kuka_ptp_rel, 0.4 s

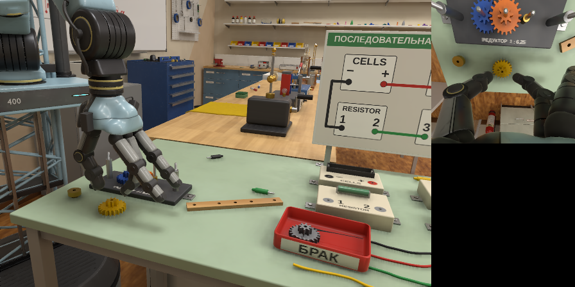R joints 18 37 16 105 -15 40 -15, 704 -70 881, -1 0 -100, 93 37 -1, 40, tips 0 -33 176, 30 124 157, 0 30 178, -30 122 159. Torso joints 475. Camera 1235 -384 1148, -62 73 -29, 76 65 3

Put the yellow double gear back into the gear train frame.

PTP_REL {A1 -0.48, A2 1.51, A3 -0.63, A4 0.13, A5 -0.47, A6 -1.66, A7 0.37}
GRIP(40.2)
